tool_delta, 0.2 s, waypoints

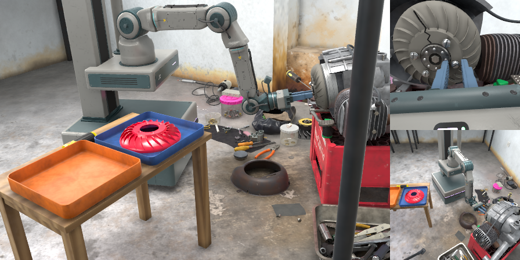R 403 559 1492, 98 -17 -14, -15 -10 -98, 21. Base. Camera 952, -2 42 91, 100 6 0

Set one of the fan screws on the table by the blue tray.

R499500500501500559500 B500500500
